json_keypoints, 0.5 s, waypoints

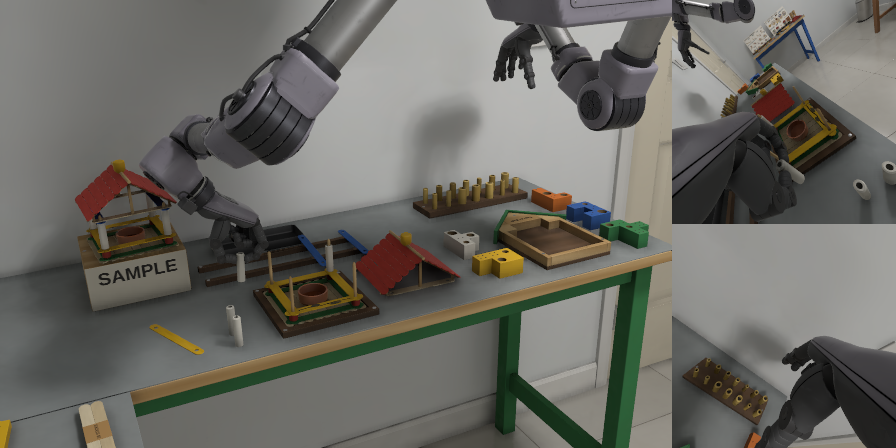R 511 -259 317, 0 0 -100, 100 0 0, 96, tips 15 -12 123, 26 105 124, 5 106 125, -16 106 122, -40 102 103. L 310 462 102, 0 0 -100, 0 100 0, 3, tips 16 -32 108, 22 -55 110, 5 -44 70, -11 -41 62, -27 -38 56. Base. Camera -826 727 628, 86 -34 -37, -39 -92 -5
{"right": {"points": [511.0, -258.9, 437.1, 453.0, -258.8, 317.1, 569.0, -258.8, 317.1], "thumb": [15.0, -12.0, 123.1], "index": [25.9, 105.4, 124.4], "middle": [5.0, 106.3, 125.3], "ring": [-16.1, 106.2, 121.7], "little": [-39.7, 102.0, 103.2]}, "left": {"points": [310.2, 462.4, 222.3, 310.3, 473.4, 102.3, 310.4, 450.8, 102.4], "thumb": [15.7, -32.0, 108.2], "index": [21.6, -55.4, 109.8], "middle": [5.0, -43.9, 69.5], "ring": [-11.5, -40.9, 61.7], "little": [-27.1, -37.7, 56.2]}, "base": [0.0, 0.0, 0.000]}

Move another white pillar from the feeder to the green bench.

{"right": {"points": [511.1, -258.9, 437.1, 453.1, -258.9, 317.1, 569.1, -258.9, 317.1]}, "left": {"points": [288.8, 502.3, 159.6, 288.7, 512.5, 39.6, 288.6, 492.1, 39.6], "thumb": [16.2, -34.8, 107.4], "index": [21.6, -53.2, 108.4], "middle": [5.0, -43.9, 70.1], "ring": [-11.4, -41.0, 61.8], "little": [-27.1, -37.8, 56.1]}}
